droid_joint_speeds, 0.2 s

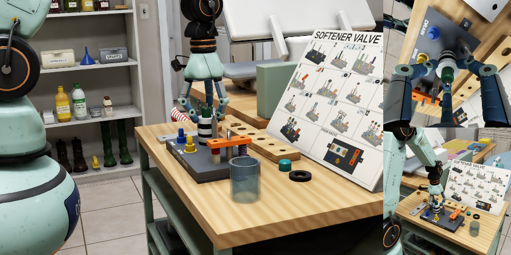R joints -14 14 120 -3 39 9, 381 94 90, 0 0 -100, 99 12 0, 37, tips 0 -26 146, 23 13 146, -23 13 146. Torso joints 286. Base. Camera 174 -890 340, 16 95 -26, 98 -19 -5

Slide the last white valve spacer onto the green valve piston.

[0.00, 0.04, 0.00, 0.00, -0.04, 0.00, 0.84, 0.000, 0.000, 0.000, 0.000, 0.000, 0.000, 0.000, 0.000, 0.000, 0.000, 0.000, 0.000, 0.00]
